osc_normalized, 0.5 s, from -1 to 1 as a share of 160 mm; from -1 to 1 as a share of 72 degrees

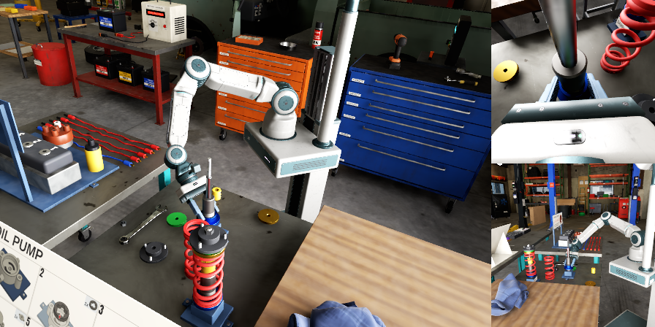R 487 344 101, -32 70 -64, 91 42 0, 54. Base. Camera 772 1217 868, -36 -77 -52, -92 38 7

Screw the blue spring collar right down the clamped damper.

[-0.003, -0.007, -0.001, -0.008, 0.007, -0.560, 0.08, 0.000, 0.000, 0.001]
